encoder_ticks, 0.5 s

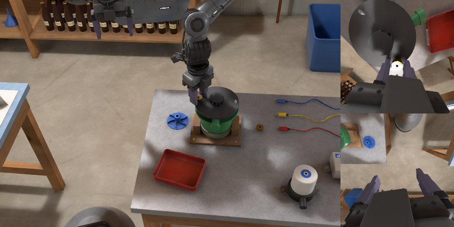R joints 141 33 -91 128 -84 50 -172, 299 -112 1158, 0 0 -100, 0 -100 0, 94. L joints 131 24 -129 114 -57 26 -149, 448 141 971, 0 0 -100, 60 -80 0, 34. Torso joints 578. Base. Camera 1409 34 1973, -67 1 -74, 8 100 -6
3647,2424,1014,3501,1096,2613,86,94,3536,2325,577,3340,1394,2344,350,34,578,0,0,2048

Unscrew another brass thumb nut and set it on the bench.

3647,2423,1014,3501,1096,2613,86,94,3529,2329,588,3339,1383,2340,424,0,578,0,0,2048
